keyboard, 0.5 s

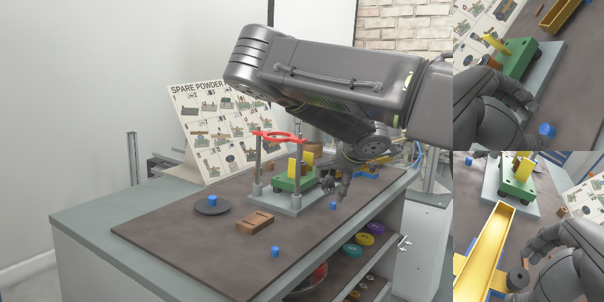R 374 323 1105, 1 98 -20, -92 -7 -38, 42, tips 13 12 104, 20 66 105, 5 66 105, -9 34 55, -18 33 50. L 251 348 815, -2 100 5, 34 6 -94, 25, tips 12 -21 105, 20 -58 105, 5 -58 106, -8 -34 56, -17 -33 50. Base. Camera 397, 0 29 96, 100 0 0

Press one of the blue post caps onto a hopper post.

R> d18 r8 s5 k8 e19 j1 x1
